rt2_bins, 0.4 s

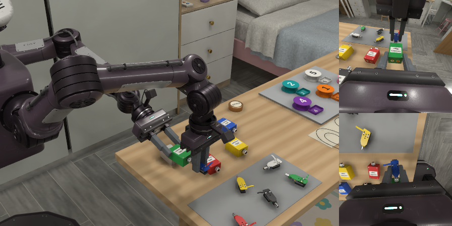R 391 -514 86, 0 2 -100, -100 -9 0, 19. L 381 -416 89, 8 -92 -38, -100 -9 0, 39. Camera -225 -1129 803, 54 65 -54, 77 -64 0

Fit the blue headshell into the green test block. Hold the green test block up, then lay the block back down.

0 127 134 127 136 129 129 254 128 128 128 128 128 128 255
